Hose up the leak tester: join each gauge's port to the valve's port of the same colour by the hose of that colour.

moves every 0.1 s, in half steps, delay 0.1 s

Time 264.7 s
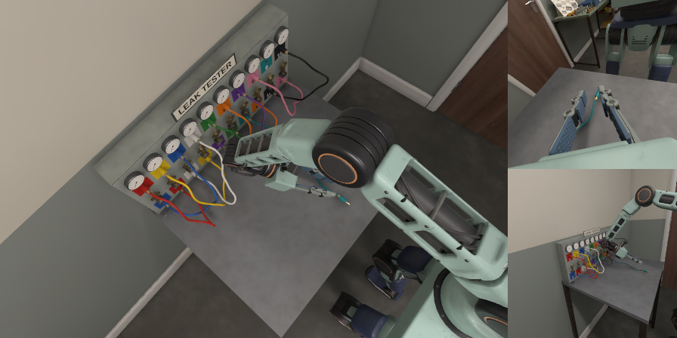C568 R534712317582554483479500402030e528609300

R507516497e510510516
hold
hold
hold
R504502501500508500500e511508516
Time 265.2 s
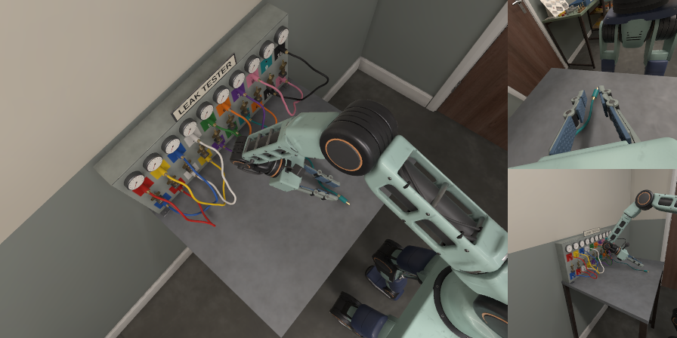C568 R536716316581555479475500403030e531612304

R508502501500518500500e527512531
R516506503500530500500e541518543
R520508501500540500500e556524554
R522516500498544500500e569532560
R524524500498544500500e573540559
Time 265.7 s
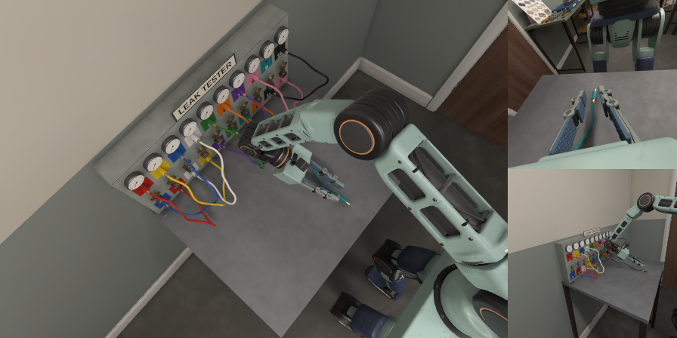C568 R539718316575555463455501410030e539615313

R520536499500534500500e559540544
R514542498500520500500e534538526
R507538497500508500500
R502526498
R500512500
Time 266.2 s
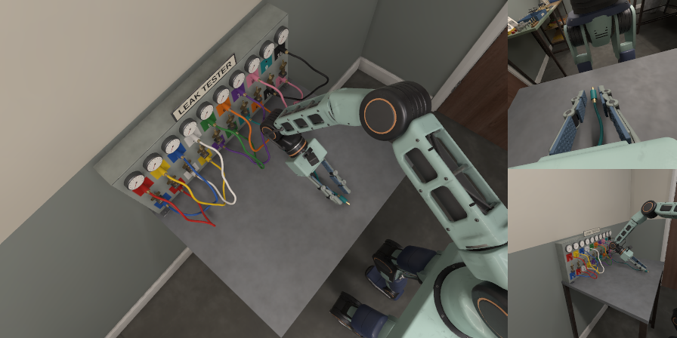C568 R544727316563554445434500425030e552625323

hold
hold
R500500500500500500471
hold
hold
hold
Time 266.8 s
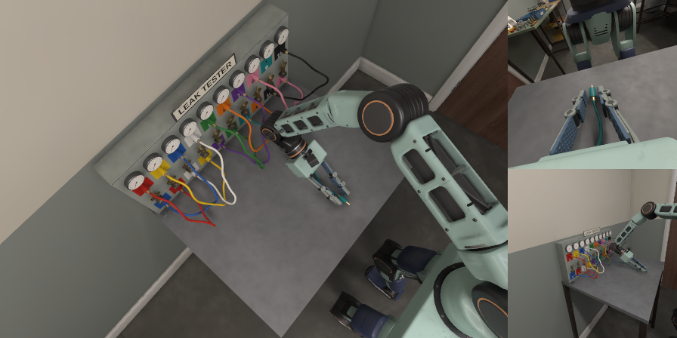C568 R544728316563554445434500425022e551626323

hold
hold
hold
hold
R500496500
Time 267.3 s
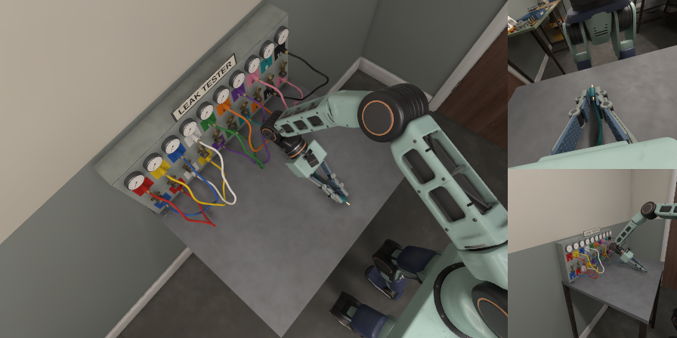C568 R544728316563554445434500425014e551626323

R500474500
R501448504500496500500
R511418518495484493500
R519396532490470486500
R517400541489458482500
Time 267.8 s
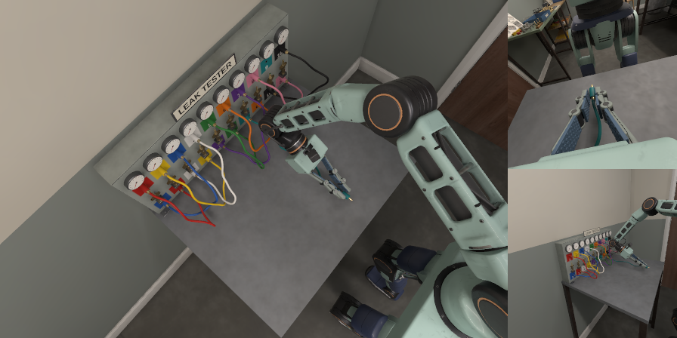C568 R545718318567553448438500421014e552619322

R514414547489450480500
R510430550491448478500
R504442551493446479500e449486463
R498452550497446479500e442476450
R492458547499446482500e437470439
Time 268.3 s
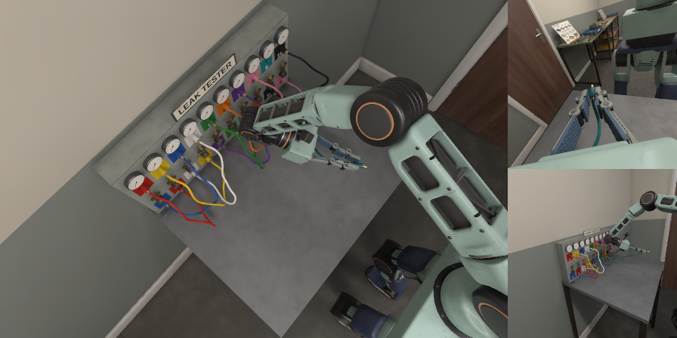C568 R548696330591536479477500403014e543612314

R488464547501444484500e442464434
R486468544500444486500e451460431
R484472544502444488500e462458435
R483476544504444490500e479458446
R483478544503444492500
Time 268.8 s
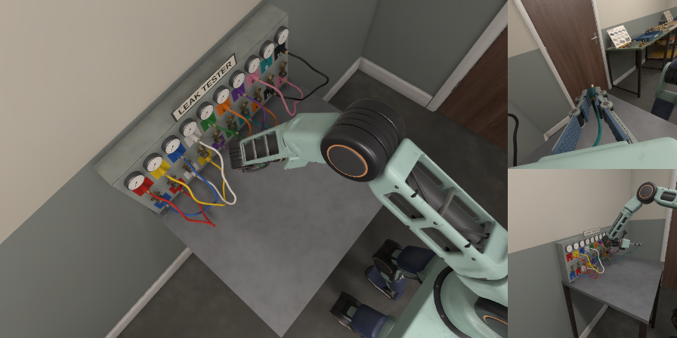C568 R545686343594522526527500404014e529603298

R483480542503444494500
R481480539503444496500
R480482537502444498500
R480484537500444500500
R480484537500444502500
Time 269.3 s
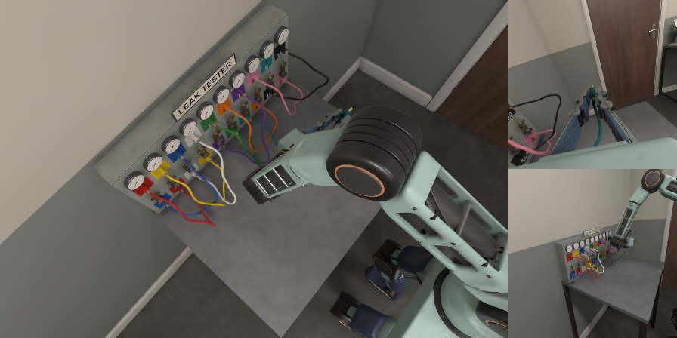C568 R540680354569516570571500430014e530591288

R480484535497446504500
R480486535495446503500
R480486535494446501500
R478488535492444501500
R478488535489446502500
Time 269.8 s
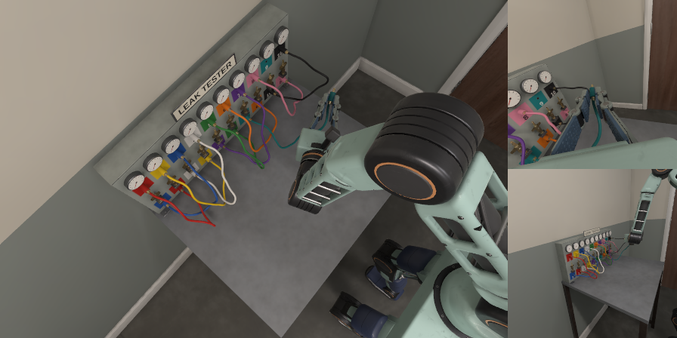C568 R535676364525520595597500475014e539578284

R478488535488446502500
R476490534486446500500
R474490534484444497500
R474490534483444495500
R474490532483446493500
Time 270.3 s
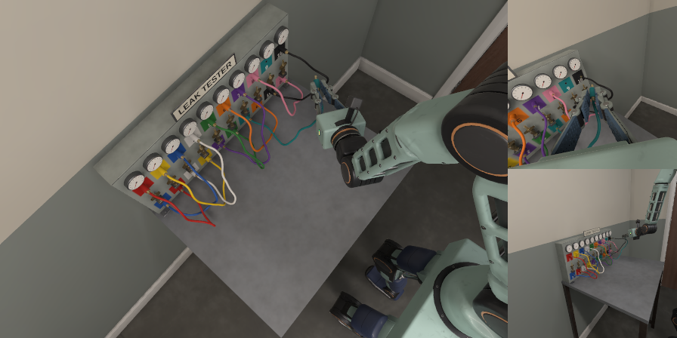C568 R528674373477532592597500525014e557567286

R472490536483446491500
R472492536482448489500e581492528
R467498539484452487500e577504539
R464504545486456486500e572520553
R457518552490468488500e551536561
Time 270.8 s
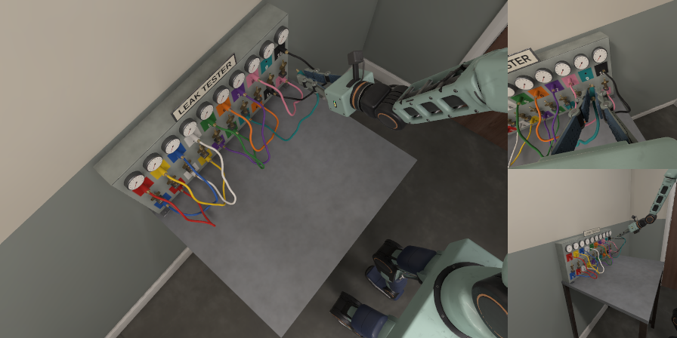C568 R521673381442550565575500566014e577564292

R450528556495482493500
R445534552
R446532546
R458520535
R469510525
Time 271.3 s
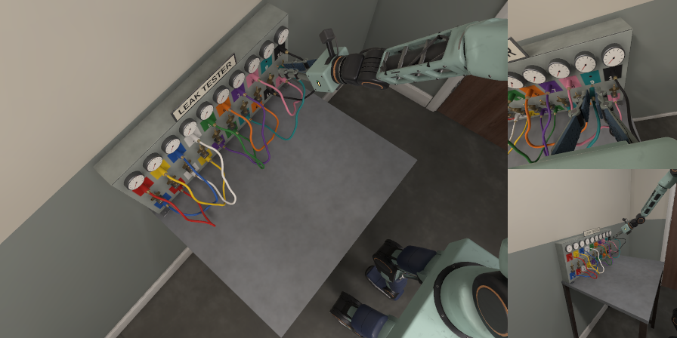C568 R508681394436557552563500577014e581575306

R480502513
R491500505
hold
hold
hold
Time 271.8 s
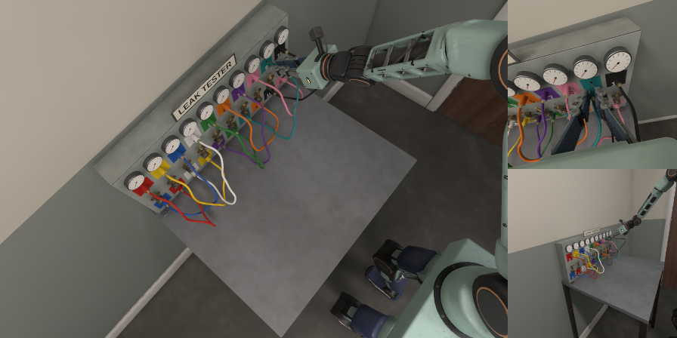C568 R504682398436556553563499577014e579578309

R495500503
R493500507500498502500
R490500509
R490500509
R487498508
R480496509502500502500
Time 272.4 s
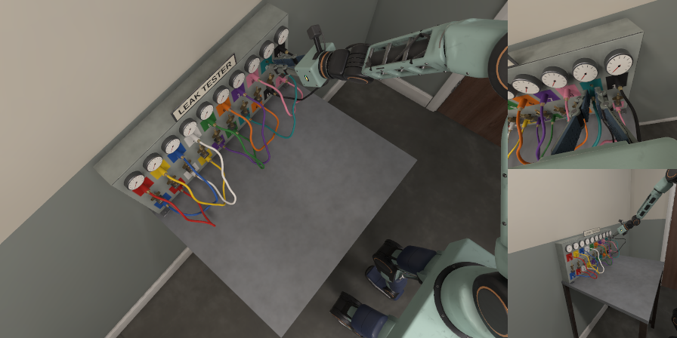C568 R503682399436556552563500578014e579580311

R480496509503500505500
hold
hold
R490496500
R499496494
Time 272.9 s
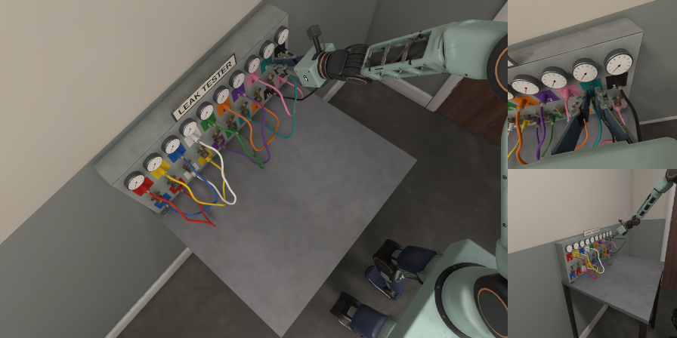C568 R503682399436556553564500577014e578580310

R505500493500500500500
R503500496498500498500
R497502504
R493502507
R488498508
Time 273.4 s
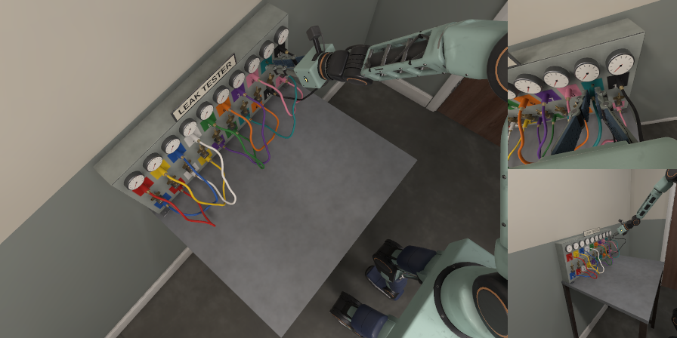C568 R502682399436556552563500578014e578579310

R483498507502500502500
R483498505
hold
hold
R483498507503502505500
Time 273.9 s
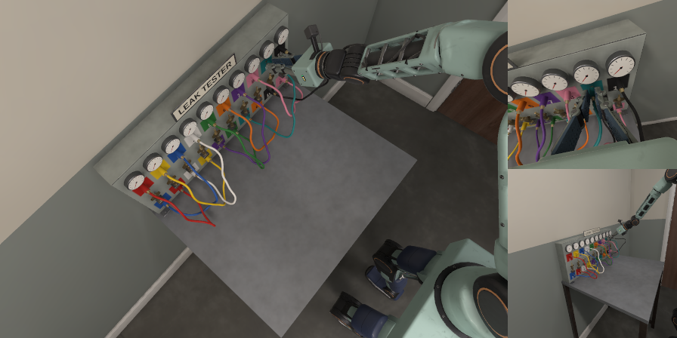C568 R501682400436556553564500577014e577580310

R477498514505504507500
R468496519505502507500
R462494522505500507500
R460494524507500507500
R460492520507498507500
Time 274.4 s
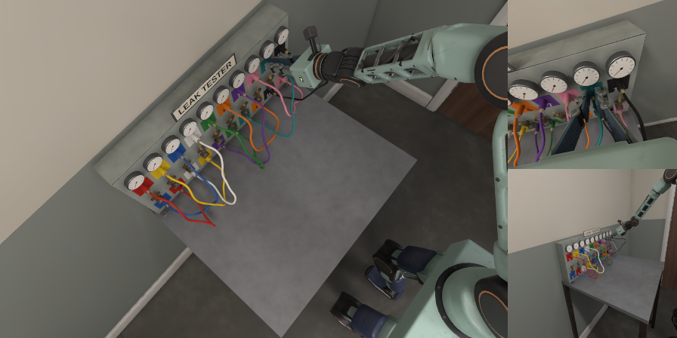C568 R500682401437554556566500575014e575581311

hold
R462492518
R473494514503498505500
R487496506502498502500
R495498503500498500500
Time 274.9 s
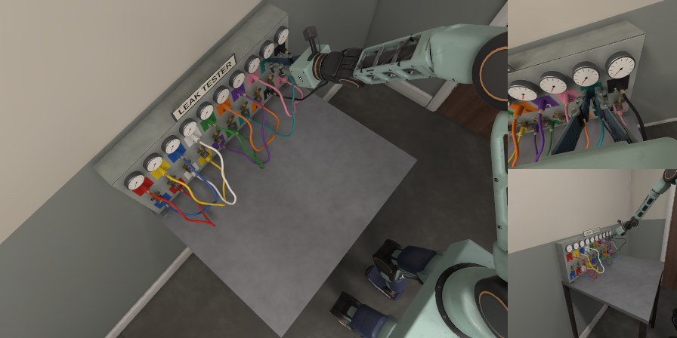C568 R500682401437554556566500575013e574581310

R500500498498498500500
R502500498
hold
hold
R502500498500500500540
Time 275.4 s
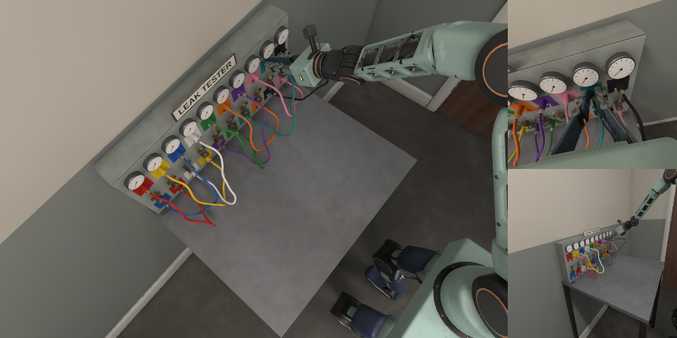C568 R500682401437555555566500576013e576580311

R502500498500500500540
R502500498500500500540
R500500500500500500533
hold
hold
